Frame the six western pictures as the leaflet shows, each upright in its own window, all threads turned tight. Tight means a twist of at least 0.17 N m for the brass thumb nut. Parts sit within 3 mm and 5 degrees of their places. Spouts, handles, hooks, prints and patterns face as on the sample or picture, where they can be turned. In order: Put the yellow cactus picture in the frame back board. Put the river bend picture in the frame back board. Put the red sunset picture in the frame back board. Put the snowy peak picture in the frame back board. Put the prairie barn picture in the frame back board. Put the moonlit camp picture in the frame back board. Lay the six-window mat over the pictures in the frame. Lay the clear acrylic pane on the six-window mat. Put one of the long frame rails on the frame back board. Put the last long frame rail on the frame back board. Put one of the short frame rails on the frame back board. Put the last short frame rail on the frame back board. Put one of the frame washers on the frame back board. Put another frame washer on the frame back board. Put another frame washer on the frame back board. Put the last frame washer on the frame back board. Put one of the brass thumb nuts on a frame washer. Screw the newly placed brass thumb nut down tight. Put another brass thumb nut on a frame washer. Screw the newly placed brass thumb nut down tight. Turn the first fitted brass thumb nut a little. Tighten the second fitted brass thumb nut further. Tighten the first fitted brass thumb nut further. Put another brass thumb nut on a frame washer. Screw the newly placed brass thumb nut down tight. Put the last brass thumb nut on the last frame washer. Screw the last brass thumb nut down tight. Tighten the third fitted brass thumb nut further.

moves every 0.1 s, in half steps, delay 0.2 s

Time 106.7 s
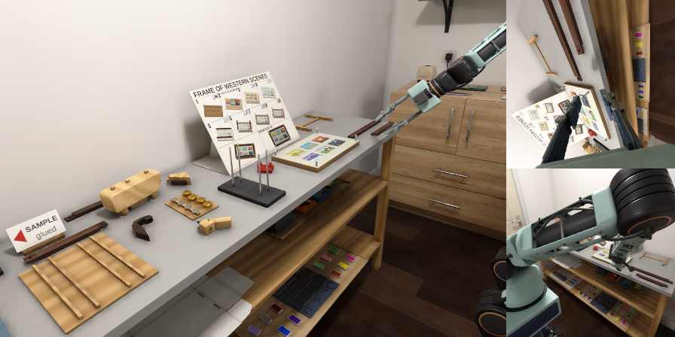C524 R620595547434570528551569449046e730488515

R604500574484496468500
R608506577485496466500
R610512575485498464500e435506512
R610516575487502462500
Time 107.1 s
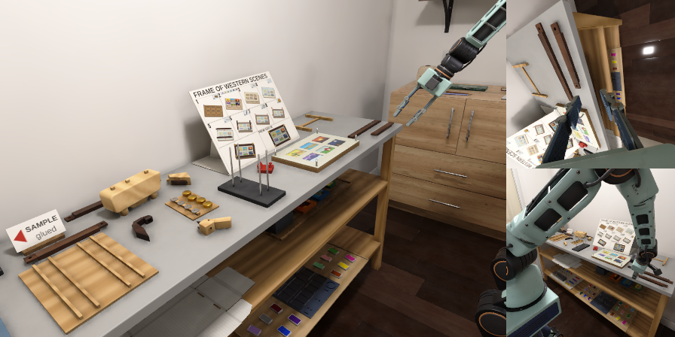C524 R646595565451586512567547443046e709470506

R603520572489504463500
R599522569491506463500
R596522565493508463500
R584520555496508466500
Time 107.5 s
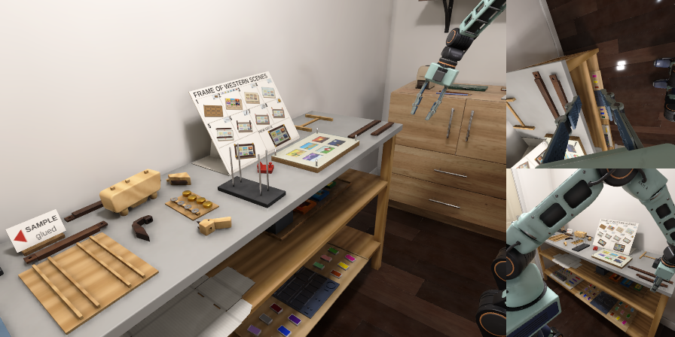C524 R669598581474597503575522438046e700477512

R566520544497508474500
R544516530499504482500
R528512519499502486500
R512506508
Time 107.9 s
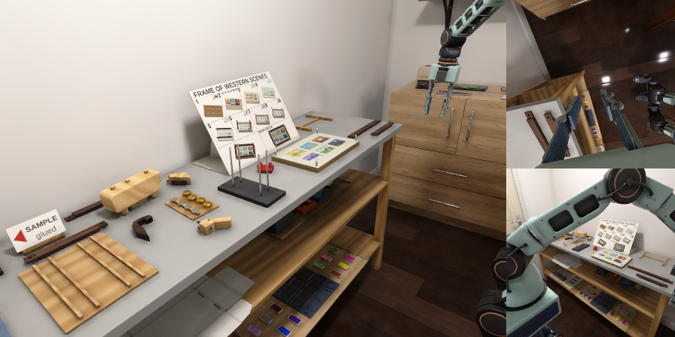C524 R685600592494600500574505433046e695485517

hold
hold
hold
hold
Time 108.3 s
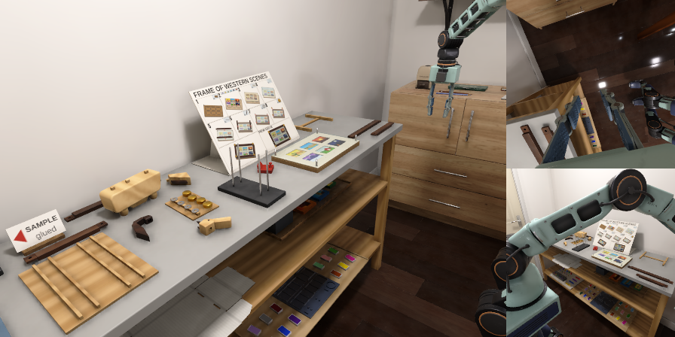C524 R689602594500600500574500433046e694488518

B502502500
B504506500
B508511500
B511515500
B514519501
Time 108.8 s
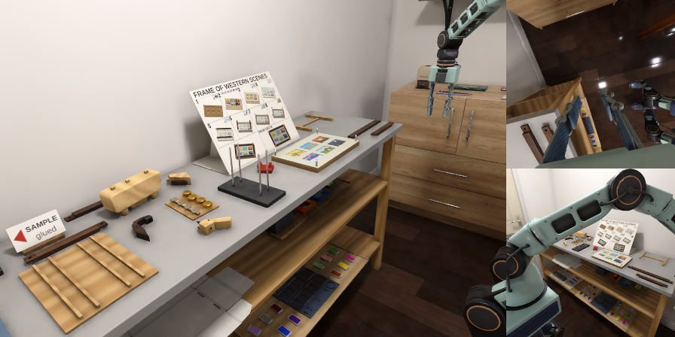C524 R687602594500600500574500433046e691488518

B516523501
B519527501
B521529500
B523531500
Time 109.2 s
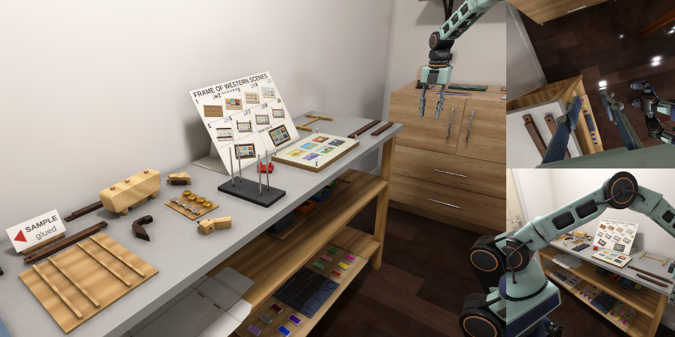C524 R676602591500600500574500433046e679488515

B525534501
B526536501
B527537501
B527537501
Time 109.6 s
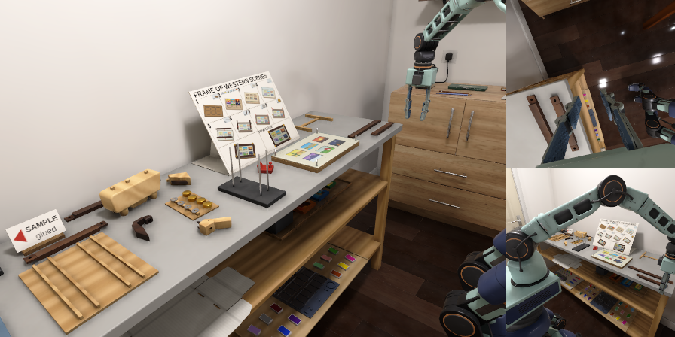C524 R661602588500600500574500433046e666488512

B527538501
B527538501
B527536501
B525534501
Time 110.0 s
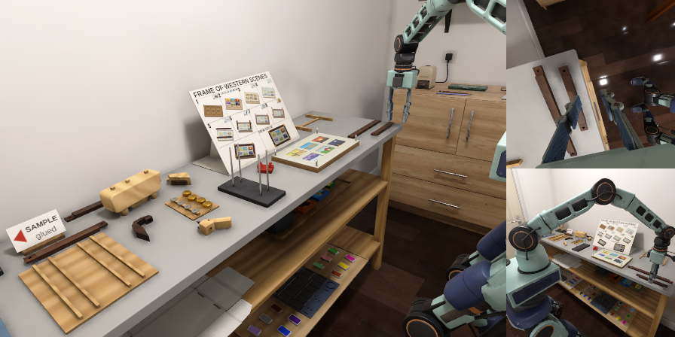C524 R641602584500600500574500433046e646488508

B524533500
B522531500
B520528501
B518524501
